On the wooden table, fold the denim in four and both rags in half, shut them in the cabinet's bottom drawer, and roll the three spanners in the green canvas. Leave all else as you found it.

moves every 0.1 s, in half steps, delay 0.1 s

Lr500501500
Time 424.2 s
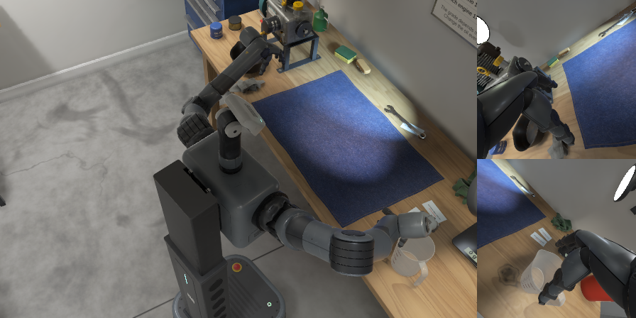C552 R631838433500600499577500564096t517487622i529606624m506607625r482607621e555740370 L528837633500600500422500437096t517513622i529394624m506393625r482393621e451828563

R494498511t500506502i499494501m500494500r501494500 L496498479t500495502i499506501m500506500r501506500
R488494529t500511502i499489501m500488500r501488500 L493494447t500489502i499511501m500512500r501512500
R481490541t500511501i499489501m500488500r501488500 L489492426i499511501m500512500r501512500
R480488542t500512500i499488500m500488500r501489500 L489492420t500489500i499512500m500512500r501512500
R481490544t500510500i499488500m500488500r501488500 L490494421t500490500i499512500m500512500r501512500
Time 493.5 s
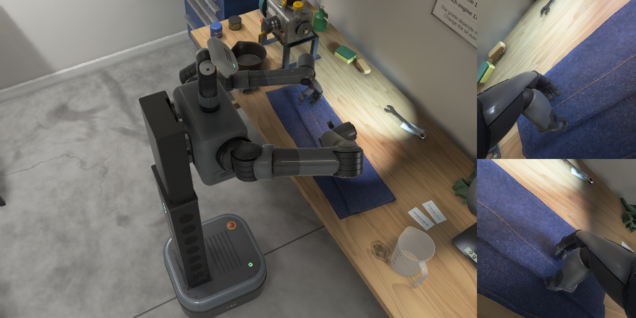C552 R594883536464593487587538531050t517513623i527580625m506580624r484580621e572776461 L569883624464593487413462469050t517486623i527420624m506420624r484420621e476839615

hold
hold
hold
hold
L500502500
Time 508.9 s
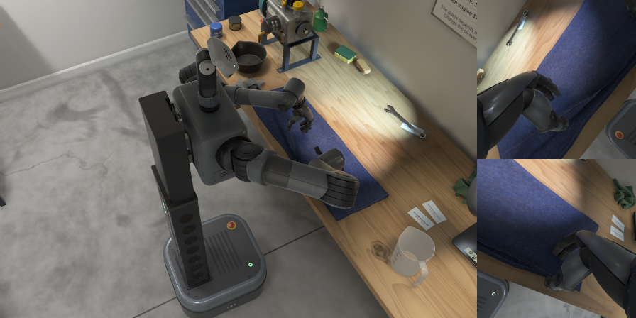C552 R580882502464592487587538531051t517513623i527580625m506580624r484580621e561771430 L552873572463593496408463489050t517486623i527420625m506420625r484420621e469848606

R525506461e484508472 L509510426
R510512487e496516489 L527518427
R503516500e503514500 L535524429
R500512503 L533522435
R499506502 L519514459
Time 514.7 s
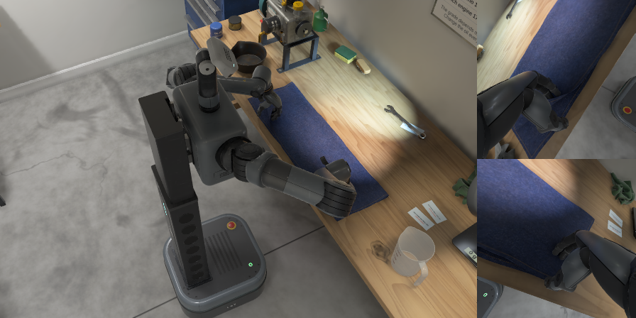C552 R583886497465593487588537531050t517513623i527580625m506580624r484580621e560775427 L522884608463593497407463493050t517486623i527420625m506420625r484420621e427835617

L485500529
L485500532
L485500529
L486500527
L489500527
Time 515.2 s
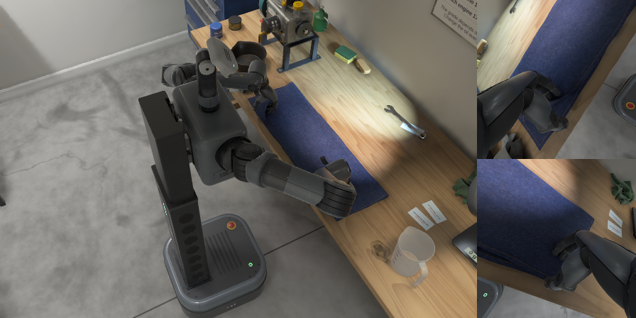C552 R583886497465593487588537531050t517513623i527580625m506580624r484580621e560775427 L517884616463593497407463493050t517486623i527420625m506420625r484420621e423832618

Ri500503500 L486500527
L486498527
L486500527
L487500526
Ri500503500 L489498527
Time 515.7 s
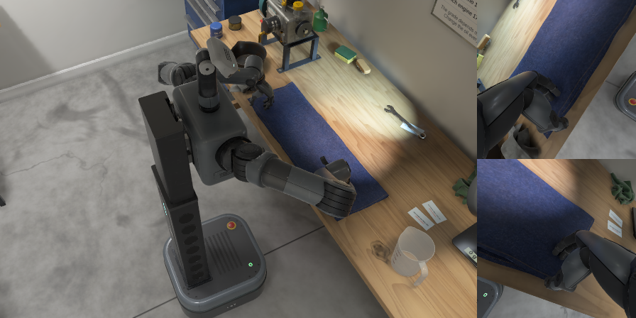C552 R583886497465593487588537531050t517513623i527580625m506580624r484580621e560775427 L514884623463593497407463493050t517486623i527420625m506420625r484420621e420830618

L488500529
L486500527
L487500526
L487496526
L487486523
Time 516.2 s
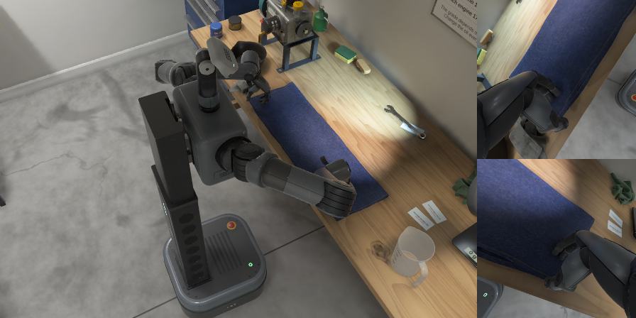C552 R583886497465593487588537531050t517513623i527580625m506580624r484580621e560775427 L510884631463593497407463493050t517486623i527420625m506420625r484420621e417827618

Ri500504500 L488474521
L488470519
L486472517
L493482509
hold
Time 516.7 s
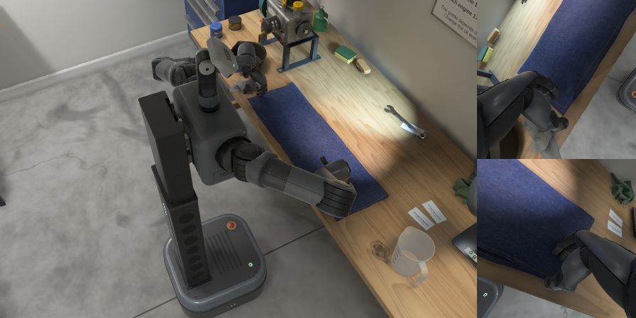C552 R583886497465593487587537531050t517513623i527580625m506580624r484580621e560775427 L507878636463593497407463493050t517486623i527420625m506420625r484420621e415824619

hold
Ri500503500 L502500501
hold
hold
R502492497500500500500 L522494479500514497500t500505500i500495500m500494500r500495500
R509478495501500496500 L544488456499526492500t500511500i501489500m500489500r499489500
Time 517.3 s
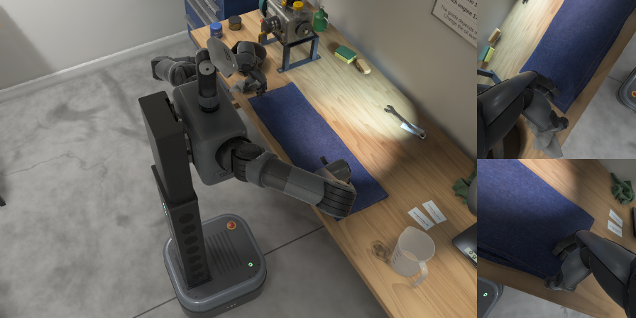C552 R583886497465593487588537531051t517513623i527582625m506580624r484580621e559774427 L508877635464593498407464497051t517487623i527419625m506419625r484419621e416824620

R515470494502500494500i500499500 L553486448499530489500t500516500i501484500m500484500r499485500
R512468494502500494500 L553486448499532489500t500517500i502483500m500482500r499483500
R511468496502500494500i500497500 L551486448497532490500t500517498i502484498m500483499r499487500
R512470494503500492500 L551486448496530489500
R512470494503500492500 L552486449496530489500r499493500
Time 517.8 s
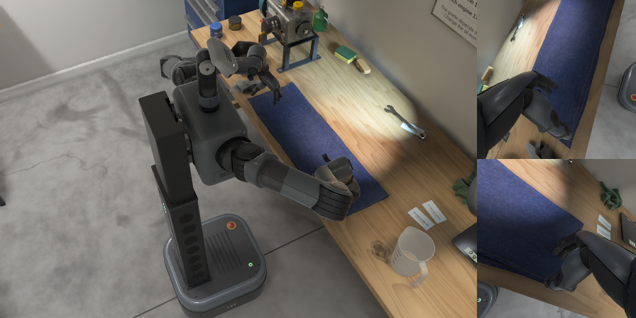C552 R586877495471595490590531532051t517513623i527580625m506580624r484580621e555771422 L523873621474596506407473525096t517510622i529396624m506395625r482398621e425826623

R512470494502500494500 L552486449497530488500m500498500
R512470494502502494500 L551486451497530488500
R513470493502502494500 L551488448496530489500
R517468488503500492500 L554498443496530492500
R521468483505500491500 L556508438493530492500
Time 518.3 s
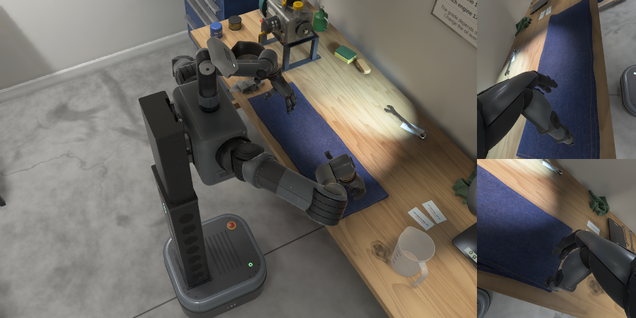C552 R590869493477597492592524532050t517513623i527580625m506580624r484580621e550769417 L538870607485598509416483551096t517512622i529394623m506393625r482393621e438829626

R523468480503500490500 L556514435493532492500
R523468480502500491500 L556514435493532492500
R522468482502500491500 L558514436493532492500
R522468482505500491500 L558514436492532494500
R523468480505500491500 L556512438492532494500
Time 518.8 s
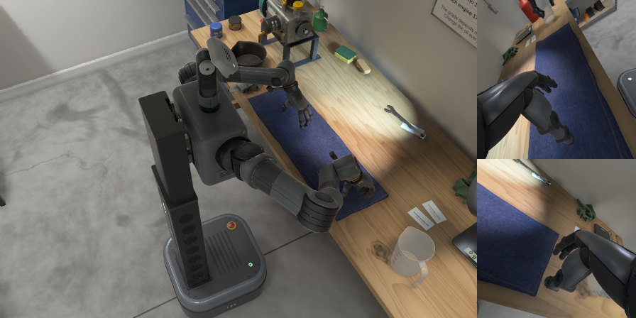C552 R596861489485599495593516532050t517513623i527580625m506580624r484580621e544767413 L552874591493600506433491573096t517513622i529394623m506393625r482393621e453834624

R523468480503500490500 L555512436493530492500
R522468482502500491500 L556512435493530492500
R521468483503500492500 L552516439493530492500
R518472486503500492500 L535526459497518495500
R517476491503500492500 L516538480497506498500
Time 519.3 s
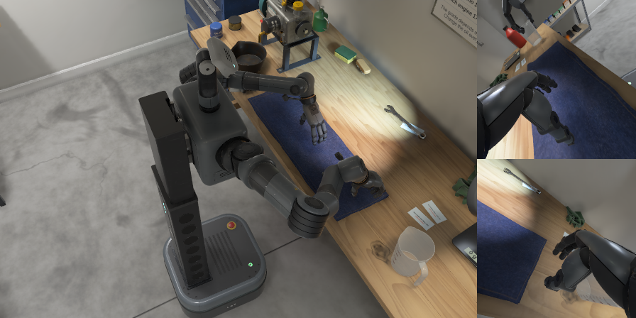C552 R603853484494600498594507532050t517513623i527580625m506580624r484580621e537766408 L567878574500600501456499590096t517513622i529394623m506393625r482393621e472837618

R514476495501500493500 L506542489498500499500
R511478496501500493500 L502540491
R507486498 L502524494
L501508498
hold
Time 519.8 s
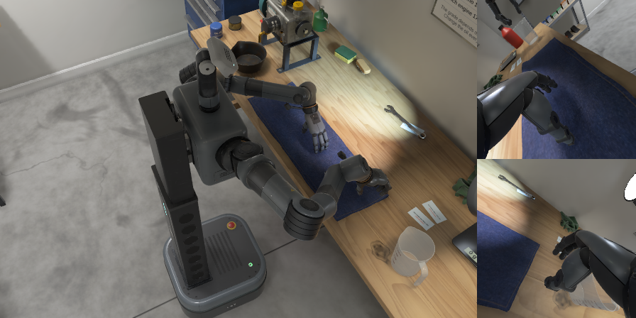C552 R606848483499600499594501533050t517513623i527580625m506580624r484580621e534766406 L569887571500600501456500590096t517513622i529394623m506393625r482393621e475840615

hold
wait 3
R499500502
hold
hold
hold
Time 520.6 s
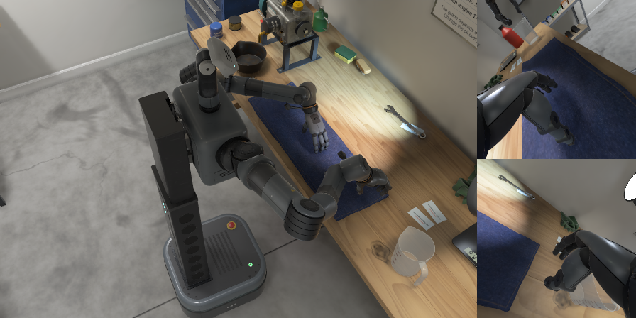C552 R606848483499600499595501533050t517513623i527580625m506580624r484580621e534766406 L569887571500600501456500590096t517513622i529394623m506393625r482393621e474840615

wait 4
L498504499
L498508499
L500510500
L499510502
L499512502
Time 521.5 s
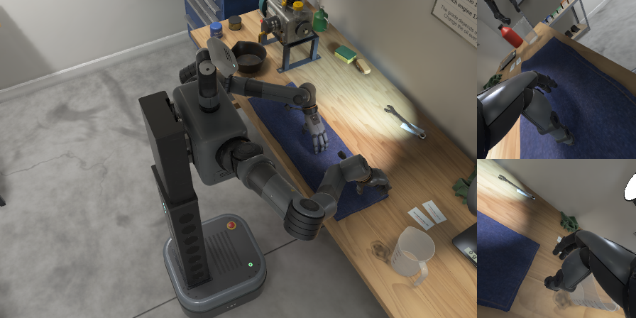C552 R606848483499600499595501533050t517513623i527580625m506580624r484580621e534766406 L569888571500600501456500590096t517513622i529394623m506393625r482393621e474840614

L500512500
L499512502
L499512502
hold
Lm500500501
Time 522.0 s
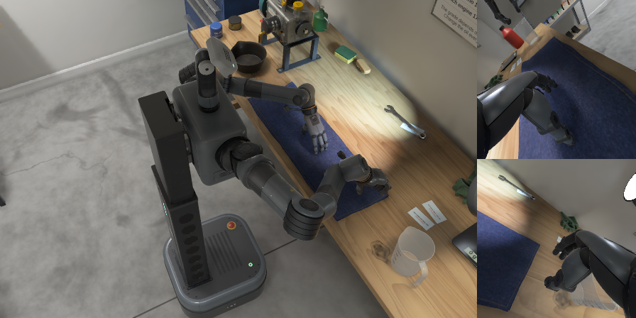C552 R606848483499600499595501533050t517513623i527580625m506580624r484580621e534766406 L568889571502600499456501590096t517513622i529394623m506393624r482393621e474841614

hold
hold
L500512500
Lt501500500
hold
L500510500m500500502
hold
hold
hold
hold
Lm500499500
hold
hold
Lm500498500
hold
hold
Lt499500500
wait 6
Lt500500499
hold
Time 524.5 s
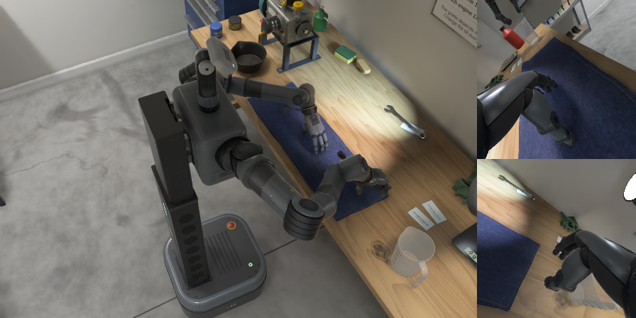C552 R606848483499600499595501533050t517513623i527580625m506580624r484580621e534766406 L569889571502600499456502590096t517513622i529394623m506393624r482393621e474841614

Lt500501500
Lt500500501
hold
Lt500499500
hold
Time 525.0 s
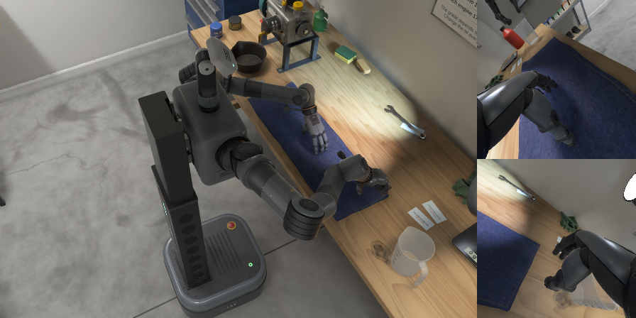C552 R606848483499600499595501533050t517513623i527580625m506580624r484580621e534766406 L569889571502600499456502590096t517513622i529394623m506393624r482393621e474841614

hold
Lt500496502i500503502m500504501r500503500
Lt500499501i500501501m500502501r500502500
hold
hold
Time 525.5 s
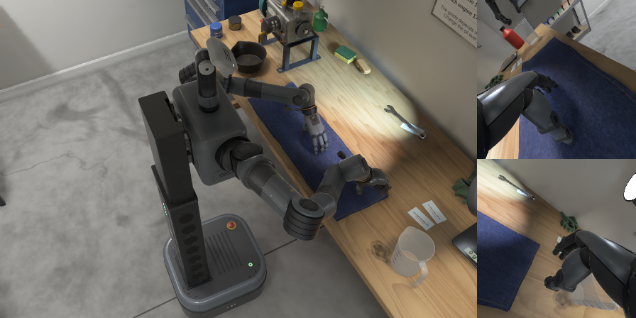C552 R606848483499600499595501533050t517513623i527580625m506580624r484580621e534766406 L569889571502600499456502590096t517512622i529395624m506393624r482395621e474841614

hold
L499512502t500498501r500503500
Lt500490503i500505502m500504501r500505500
Lt500484504i499508503m500506501
Lt500483504i499509503
L499512502t501481504i499510503m500509501r500503500
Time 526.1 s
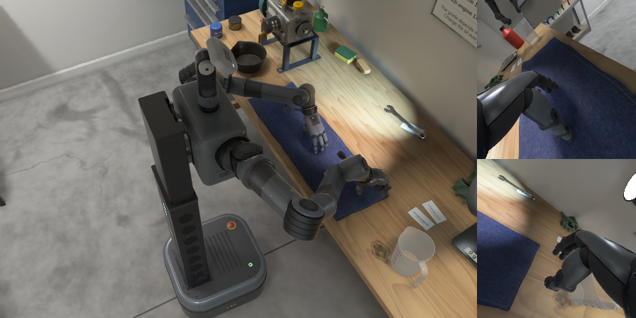C552 R606848483499600499595501533050t517513623i527580625m506580624r484580621e534766406 L569889571502600499456501590093t516506624i529399625m506394624r483400621e474841614

Lt501486502i500507501m500507500
L498512503t501483502i500509502m500507501
Lt501485501i500508501m500506500r500502500
Lt501486501r500502500
Lt501490500r500502500
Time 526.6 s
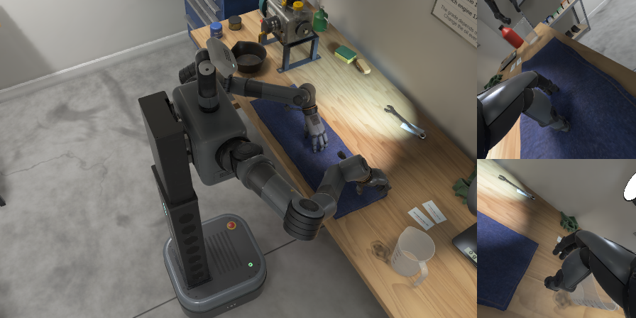C552 R606848483499600499595501533050t517513623i527580625m506580624r484580621e534766406 L569888571501600500456500590068t516491626i528409627m506404625r483403621e474840614

L498512503t501485499i500507500m500504500r500502500
Lt501487499i500505500r500502500
Lt502482497i500509499m500505500r500502500
Lm500505500r500503500
Lt501488497i500509498m500505500r500503500
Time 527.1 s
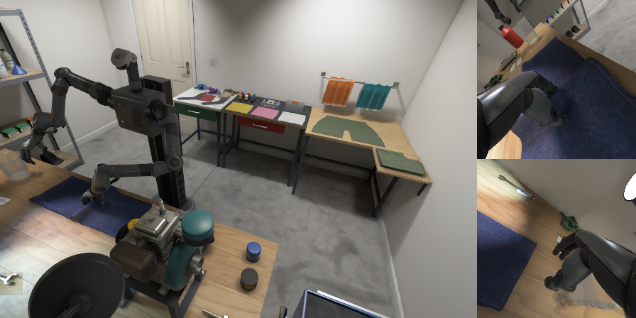C534 R239691507500600501453501412050t517513623i527580625m506580624r484580621e239609612 L326732468499600500593501464046t517475625i527414628m506410625r483406621e425684501

L504512499t501489495i499515497m500515499r501508500
Lt500495497i499513498m500512499r501506500
Lt499512501i500503499m500502500r500502500
Lt499529503i501489500m500489501r500496500
Lt499531502i501486499m500486500
